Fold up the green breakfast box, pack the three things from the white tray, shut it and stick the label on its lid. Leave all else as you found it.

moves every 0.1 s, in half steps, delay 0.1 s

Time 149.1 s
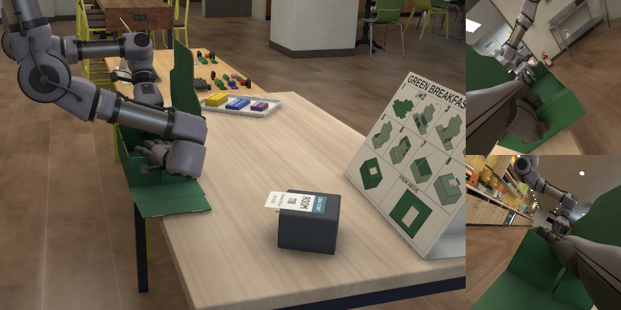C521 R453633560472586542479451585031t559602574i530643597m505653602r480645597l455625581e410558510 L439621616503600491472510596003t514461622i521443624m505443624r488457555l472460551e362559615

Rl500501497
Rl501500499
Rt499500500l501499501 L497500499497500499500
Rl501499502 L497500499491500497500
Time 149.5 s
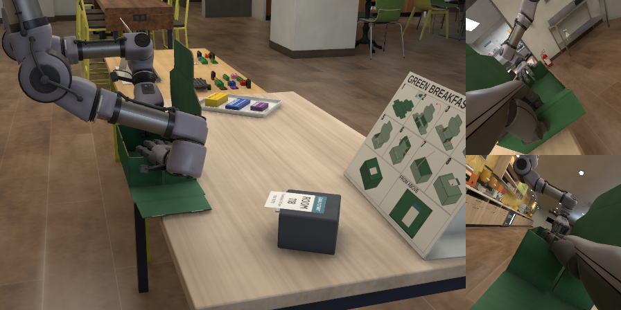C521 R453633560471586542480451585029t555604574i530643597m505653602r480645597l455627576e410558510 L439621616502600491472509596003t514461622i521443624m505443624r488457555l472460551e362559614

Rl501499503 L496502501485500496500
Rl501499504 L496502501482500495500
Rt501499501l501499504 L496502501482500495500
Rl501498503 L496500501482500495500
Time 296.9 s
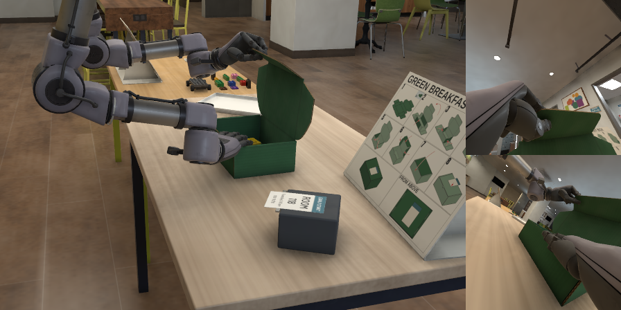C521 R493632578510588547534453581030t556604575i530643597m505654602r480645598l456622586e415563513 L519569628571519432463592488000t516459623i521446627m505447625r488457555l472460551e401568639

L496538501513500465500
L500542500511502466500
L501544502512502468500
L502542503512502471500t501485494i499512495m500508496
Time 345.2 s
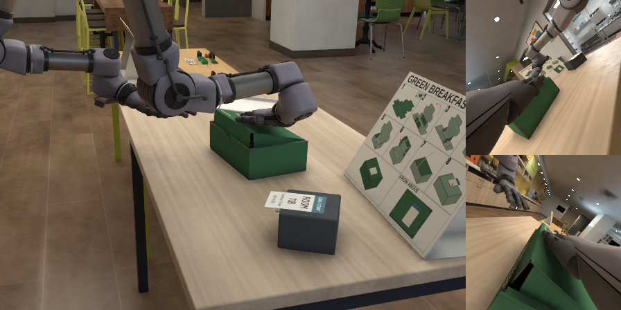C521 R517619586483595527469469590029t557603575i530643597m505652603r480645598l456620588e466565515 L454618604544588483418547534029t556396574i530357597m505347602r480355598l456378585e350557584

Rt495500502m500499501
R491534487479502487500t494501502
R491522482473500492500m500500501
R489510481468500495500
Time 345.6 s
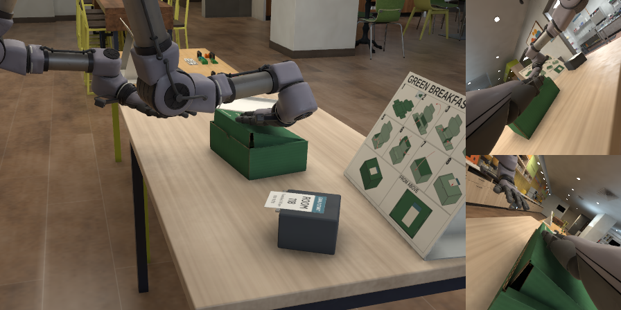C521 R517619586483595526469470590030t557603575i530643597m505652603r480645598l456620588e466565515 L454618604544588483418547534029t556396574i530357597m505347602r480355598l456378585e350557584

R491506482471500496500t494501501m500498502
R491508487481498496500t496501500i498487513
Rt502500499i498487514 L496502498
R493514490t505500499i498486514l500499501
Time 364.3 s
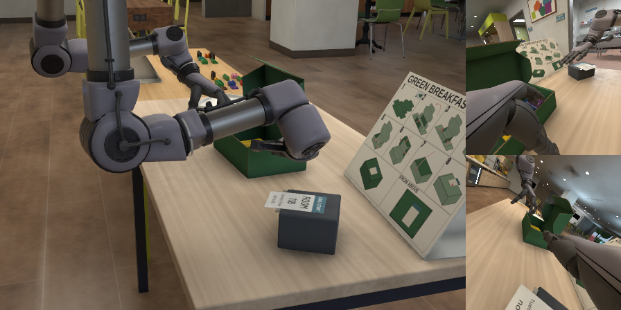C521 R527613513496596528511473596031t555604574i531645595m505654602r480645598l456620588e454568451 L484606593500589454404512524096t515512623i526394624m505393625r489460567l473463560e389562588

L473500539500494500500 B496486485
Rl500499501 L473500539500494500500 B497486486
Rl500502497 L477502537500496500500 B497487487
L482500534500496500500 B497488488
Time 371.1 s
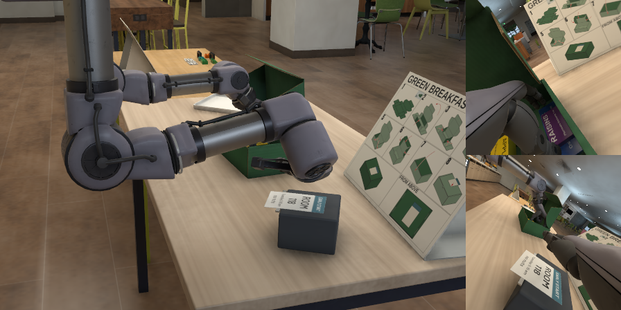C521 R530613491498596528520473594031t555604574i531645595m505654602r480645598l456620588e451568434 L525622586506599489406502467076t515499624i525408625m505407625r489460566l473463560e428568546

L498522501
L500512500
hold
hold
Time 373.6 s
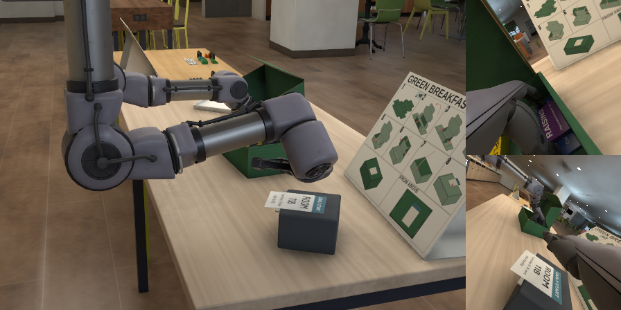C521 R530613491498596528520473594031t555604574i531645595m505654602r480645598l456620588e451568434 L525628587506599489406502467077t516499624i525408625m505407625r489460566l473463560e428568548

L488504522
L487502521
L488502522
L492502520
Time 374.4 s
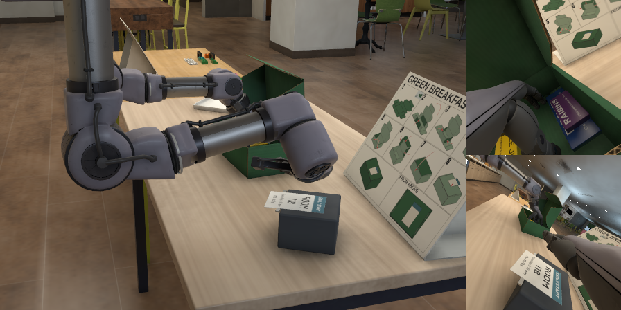C521 R530613491498596528520473594031t555604574i531645595m505654602r480645598l456620588e451568434 L521628595506599489406502467077t515499624i525408625m505407626r489460566l473463560e425568555

hold
Rl500499501 L502468499
Rl500502497 L501438494501498502500
L501428483499494503500
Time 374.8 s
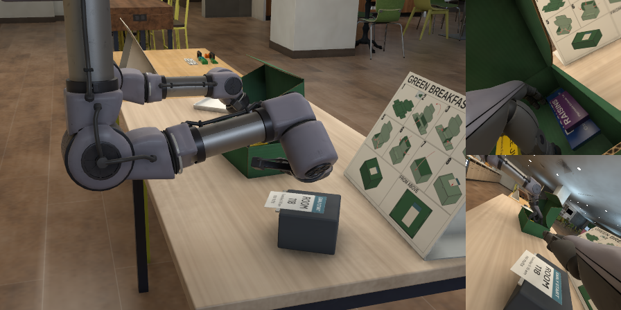C521 R530613491498596528520473594031t555604574i531645595m505654602r480645598l456620589e451568434 L521626595506599489406502467077t515499624i525408625m505407626r489460566l473463560e425568555

L498434472499494503500
L487442463499496503500
L479454461
L483472475498498501500
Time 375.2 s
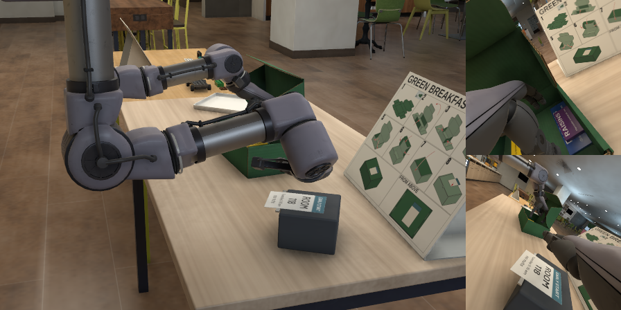C521 R530613491498596528520473594031t555604574i531645595m505654602r480645598l456620588e451568435 L520611589505599490407501464077t515499624i525408625m505407626r489460566l473463560e424568548

hold
hold
hold
hold
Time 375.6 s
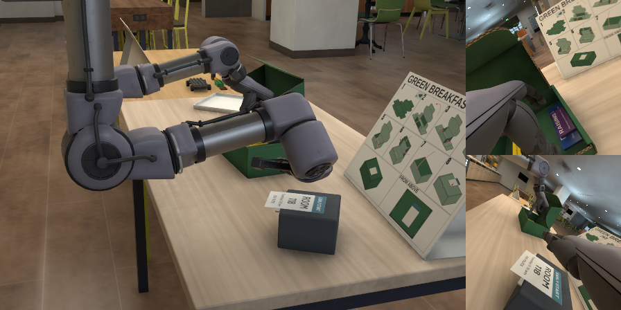C521 R530613491498596528520473594031t555604574i531645595m505654602r480645598l456620588e451568435 L518607586504599489407500463077t515499624i525408625m505407626r489460566l473463560e423568544

hold
L502500499
hold
L501500497
hold
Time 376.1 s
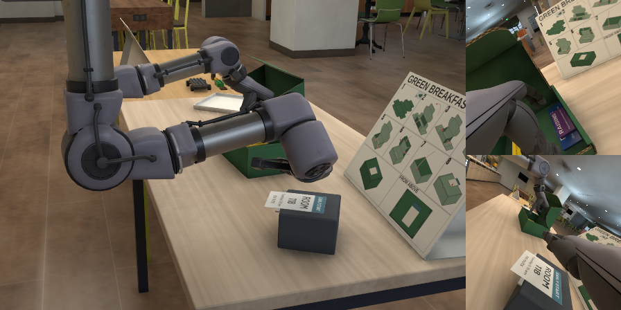C521 R530613491498596528520473594031t555604574i531645595m505654602r480645598l456620588e451568434 L518607586504599489407500463077t515499624i525408625m505407626r489460566l473463560e423568544

hold
hold
Lt500501500i500497499m500499499
Lt500510499i501487496m500492498r500500505l500500501
Lt500523495i503473489m500483495r500490529l500501514
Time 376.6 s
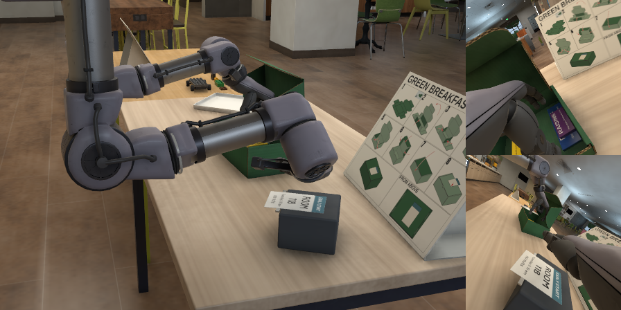C521 R530613491498596528520473594031t555604574i531645595m505654602r480645598l456620588e451568434 L518607586504599489407500463079t515500624i525406625m505407625r489460567l473463560e423568544

Rl500499501 Lt501531488i503471486m500468486r497451546l496477541
Rl500502497 Lt501527485i503476485m500470484r493415530l487435537
Li502485489m500480487l482415504
Lt500507493m500490492r496460491l486437480
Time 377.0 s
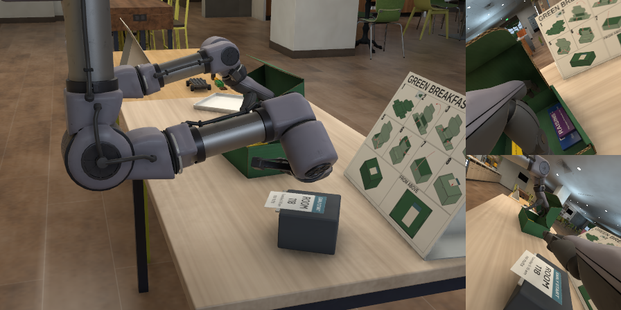C521 R530613491498596528520473594031t555604574i531645595m505654602r480645598l456619589e451568434 L518607586504599489407500463096t515534611i528373609m505373611r484395614l465419606e423568544

Lr498484492l494474480
Lr499491494l498493492
Li500502501m500501500r500497498l500501500
L503502501t500499500i499505504m500505504r501505505l501505506
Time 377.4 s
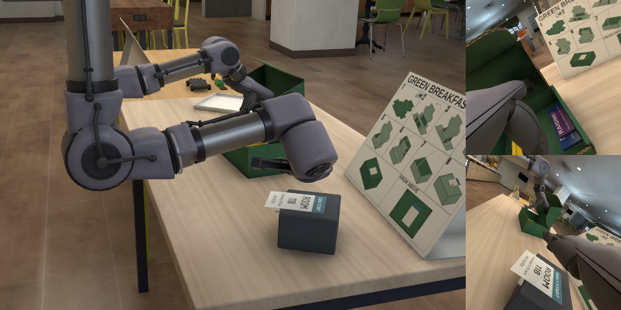C521 R530613491498596528520473594031t555604574i531645595m505654602r480645598l456620588e451568434 L518607586504599489407500463096t515537607i529368605m505366605r481368603l455376582e423568544

L506504498t500495503i499508507m500508507r501509508l502507509
L508504497503500501500t500493507i499510509m500510509r501511509l502507508
L509504499t500489509i499511509m500510509r501511508l502508508
L509504499t500489507i499511508m500511508r501511508l502509507
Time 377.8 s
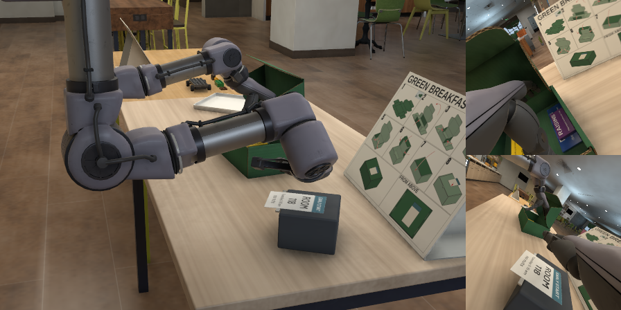C521 R530613491498596528520473594031t555604574i531645595m505654602r480645598l456620588e451568434 L519608585504599490407500463096t515532612i528377613m505376614r482379612l457384592e424568543

L509504499503500501500t500488506i499511507m500511507r501505503l502509507
L511504498t500491504i499506503m500505503r501505503l501504503
L509504496i500504503m500505503r500504502l501503503
L508504497501500502500t500497501
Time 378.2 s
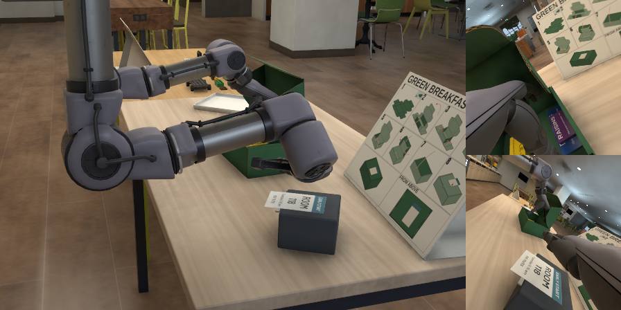C521 R530613491498596528520473594031t555604574i531645595m505654602r480645598l456620588e451568435 L522609585504600491407500463096t516518621i527389621m505387621r483387618l459392599e427568543

L506506498t499504498i500504501r500501501
L506504498t499487504i499512504m500507502
L503500501502500499500t500498500i500501500m500501500
Rl500499501 Lt500501500i500496499m500498500l500499499
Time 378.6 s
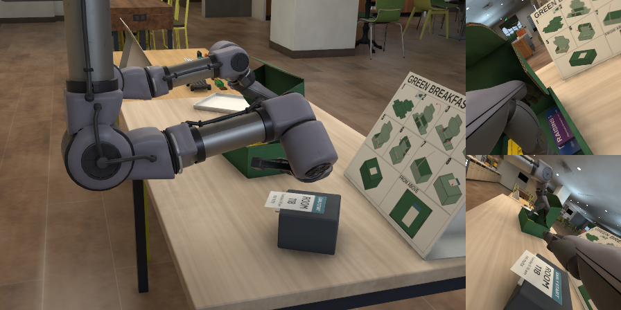C521 R530613491498596528520473594031t555604574i531645595m505654602r480645598l456620588e451568434 L523610585503600492407500463096t515512622i526396624m505393624r483389619l459394601e428568542

Rl500502497 L500500500
Ll500498499
L506508501
L512518504
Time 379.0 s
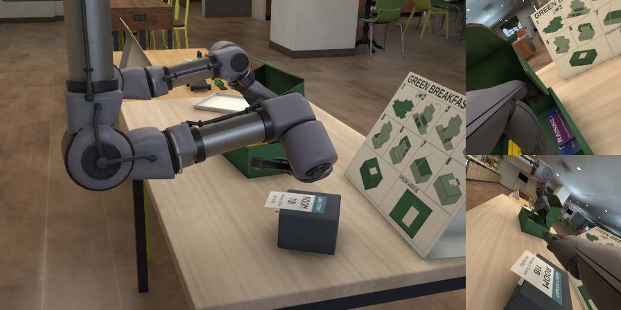C521 R530613491498596528520473594031t555604574i531645595m505654602r480645598l456620589e451568434 L523610585503600492407500463096t515517621i526391622m505389623r483389619l460395601e428568542

L514534503t500499500l500499499
L511548502m500501500r500501500
L506554501t500503498i500497498m500497498r500497498l500498498
L501548502t500506497i501494496m500494496r499494496
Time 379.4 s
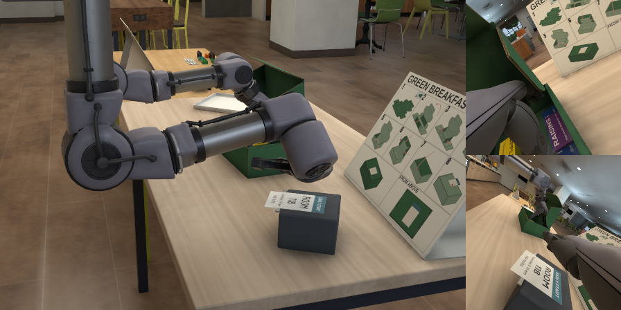C521 R530613491498596528520473594031t555604574i531645595m505654602r480645598l456620588e451568434 L526619585503600492407500463096t515516621i526390622m505390623r483390619l460396602e430568543

L500538500t500506497
L500532500
L502522499m500498499
L502510499m500498499
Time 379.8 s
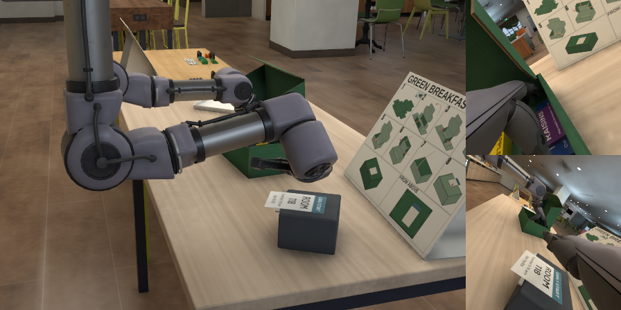C521 R530613491498596528520473594031t555604574i531645595m505654602r480645598l456620588e451568434 L526627586503600492407500463096t515522618i527385619m505384620r483384616l460395601e430568544

hold
L500500500
hold
L500502500
L501508502
L500514500
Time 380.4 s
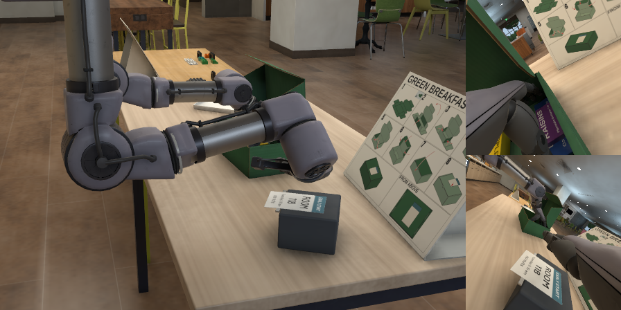C521 R530613491498596528520473594031t555604574i531645595m505654602r480645598l456620588e451568434 L526628585503600492407500463096t515522618i527384618m505384619r483384616l460395601e431568544

L500512500
L502512499
Rl500499501 L501512502
Rl500502497 L501510502
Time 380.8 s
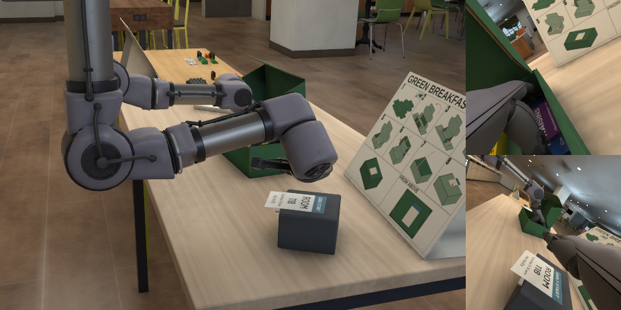C521 R530613491498596528520473594031t555604574i531645595m505654602r480645598l456620588e451568434 L526631585503600492407500463096t515522618i527384618m505383619r483384616l460395601e431567545

hold
hold
Ll499498498
Lt500496502i500504503m500503503r500503502l500499499
Lt500495502i499505503m500505503r500505503
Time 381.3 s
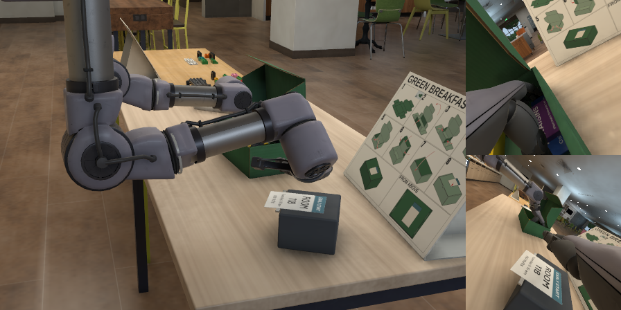C521 R530613491498596528520473594031t555604574i531645595m505654602r480645598l456620588e451568434 L526632586503600492407500463096t515522618i527385619m505383619r483384616l460395601e431567545

Li499505503m500506503
Li500501500r500503502
Li500502501m500501500r500504502l500499499
Lt500496502i500504502r501505503l500501501
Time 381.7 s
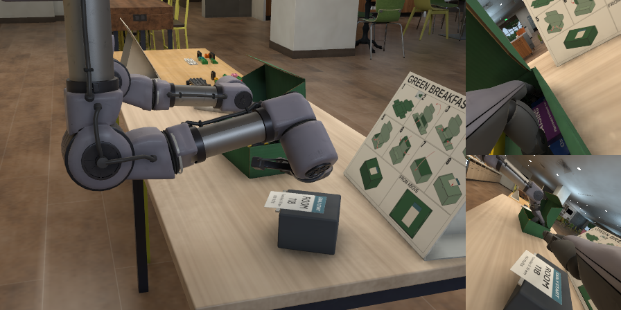C521 R530613491498596528520473594031t555604574i531645595m505654602r480645598l456620588e451568434 L526632586503600492407500463096t515518620i527388621m505389622r483389619l460397602e431567545

Lt500495502i500505502m500501500
Lt500494502i500505502m500502501r500503501
L499502498i500505502m500503501r500503501l500501501
Li500506502
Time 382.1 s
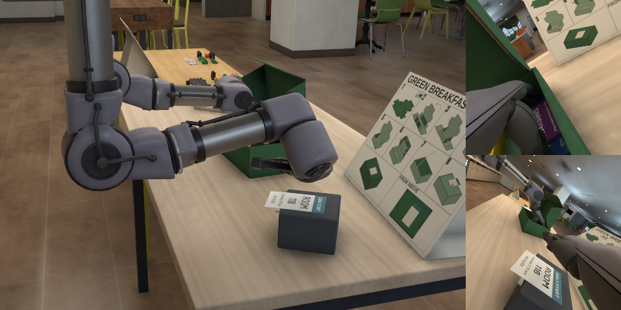C521 R530613491498596528520473594031t555604574i531645595m505654602r480645598l456620588e451568434 L526632586503600492407500463096t515515621i527389622m505389622r484394621l460398603e431567545

Lt500497501r500501500
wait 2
L498500501i500504502
L498498501t500498500
L497498507t500499500
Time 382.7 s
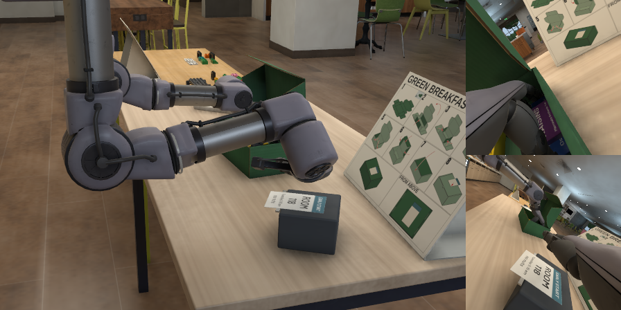C521 R530613491498596528520473594031t555604574i531645595m505654602r480645598l456620588e451568434 L526631586503600492407500463096t515515621i526389622m505389623r484395622l461401605e431567545

Rl500499501 L494498513t500501499i500504501m500501500
Rl500502497 L492498520i500503501
L492500524
L491500526t500495502i500503501
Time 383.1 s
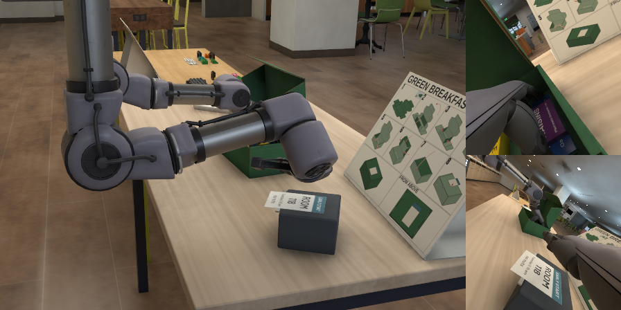C521 R530613491498596528520473594031t555604574i531645595m505654602r480645598l456619589e451568434 L524631589503600492407500463096t515517620i526390622m505390623r484395622l461401605e430568547

L491500526m500501501
L491500523
L494500516i500505502m500503501
L496500512t500498501i500505502
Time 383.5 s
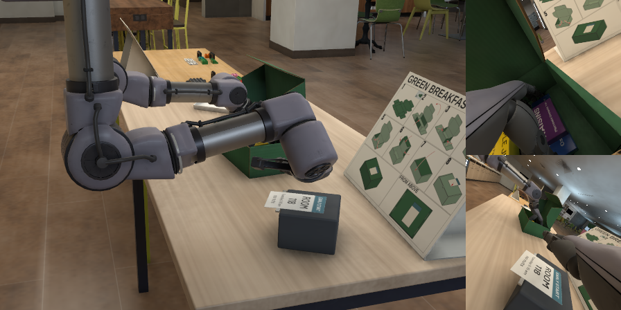C521 R530613491498596528520473594031t555604574i531645595m505654602r480645598l456620588e451568434 L523631594503600492407500463096t515515621i526389622m505389623r484395622l461401605e429568551

Lt500499500i500504502m500502501
Lt500500499i500503501m500501500
hold
Lt499500500i500502501
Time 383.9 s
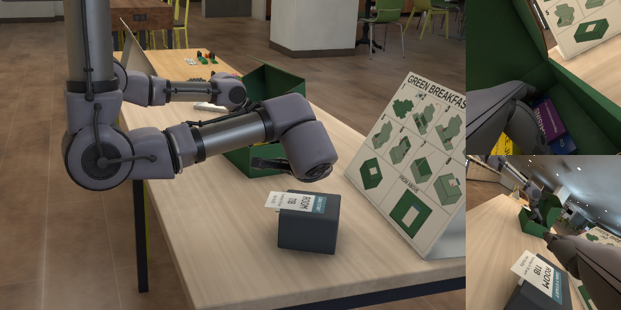C521 R530613491498596528520473594031t555604574i531645595m505654602r480645598l456620588e451568434 L522631595503600492407500463096t515516620i526390622m505390623r484395622l461401605e428568553

Lt500500501i500501500l500499500
Lt500499501i500499500m500500501
Lt500499500m500499500r500499500
Lt500500499i500499499m500499499
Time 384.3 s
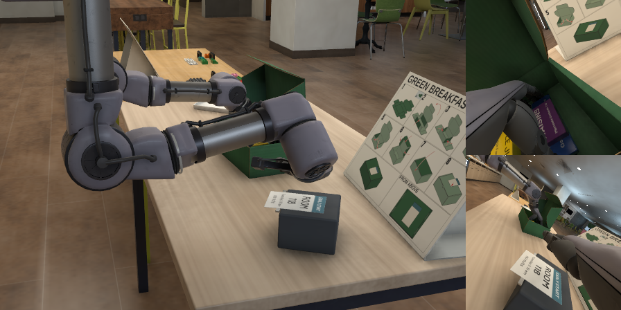C521 R530613491498596528520473594031t555604574i531645595m505654602r480645598l456620588e451568434 L522631595503600492407500463096t514517620i527389622m505390623r484395622l461400604e428568553

Lt500501499m500498499r500498500l500499500
Lt500502499i500496498m500498499r500498499l500498499
Lt501502499i501493496m500498499r500498499
L499502498i501493495
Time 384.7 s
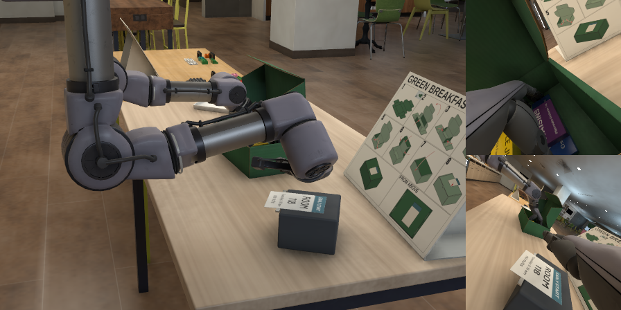C521 R530613491498596528520473594031t555604574i531645595m505654602r480645598l456620588e451568434 L522631595504600492407500463096t514519619i527388622m505387622r484393621l461399604e428568553

Rl500499501 Li500497497m500499499r500497499l500498499
Rl500502497 Lt500499500i500499498r499494497l499496497
Li500499498l499494496
Li500498498l499494496
